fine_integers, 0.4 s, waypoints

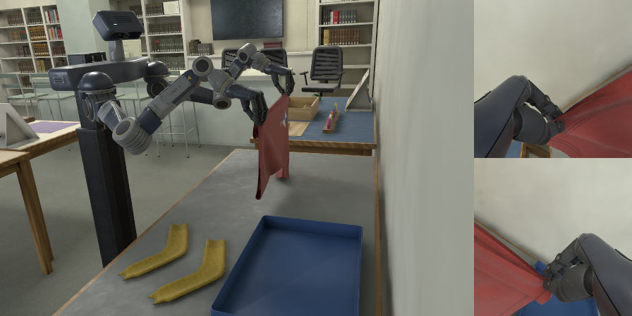R 681 -218 329, 30 0 -95, 95 -1 30, 0, tips 14 37 125, 22 50 126, 4 51 126, -12 47 122, -27 49 110. L 685 207 347, 30 -1 -95, -95 1 -30, 1, tips 16 -36 125, 22 -52 126, 6 -51 126, -13 -48 122, -28 -49 109. Base. Camera 985 -1316 599, -31 89 -32, 95 31 -5
68136,-21826,32936,20666,20448,3165,0,1398,3726,12477,2235,5026,12567,393,5143,12620,-1240,4735,12199,-2717,4932,10956,68488,20663,34658,-20452,20683,-3265,83,1644,-3557,12520,2165,-5190,12612,596,-5090,12581,-1261,-4796,12244,-2765,-4884,10919,0,0,0

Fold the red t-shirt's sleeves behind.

71737,-21930,29876,20649,20410,3202,0,1929,7282,10650,1851,2994,11555,489,4010,12000,-1240,4727,12198,-2708,4929,10956,72166,20724,31515,-20439,20634,-3315,0,1950,-7283,10723,1909,-3045,11660,514,-4019,12009,-1240,-4693,12197,-2756,-4880,10920,8,5,-2
